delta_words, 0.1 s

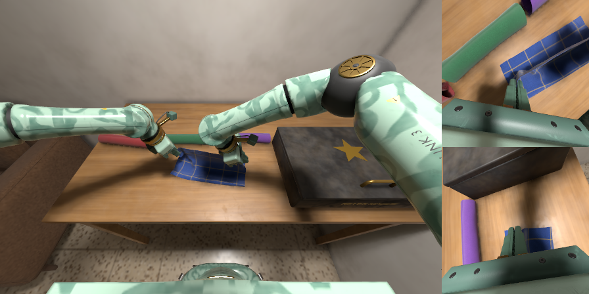R 89 450 318, 53 84 12, 0 14 -99, 2. L -174 451 350, 26 94 22, 61 1 -79, 2. Base. Head 0 50. Camera 529, 0 77 64, 100 0 0

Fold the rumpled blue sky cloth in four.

R left 3 up 15 near 16 tipaway 0 close 2 L left 2 up 15 near 16 tipaway 0 close 1 B500500500 E499500
